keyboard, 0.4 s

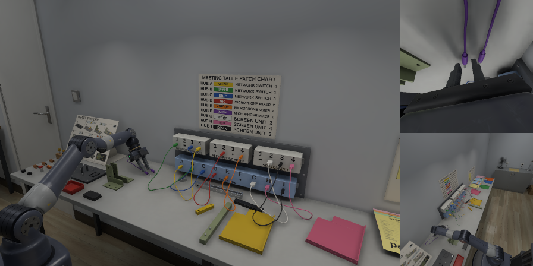R -323 607 1259, 45 85 -28, 55 -1 84, 27. Base. Camera 640, 0 29 96, 100 1 0

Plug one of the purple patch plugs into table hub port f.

> f14
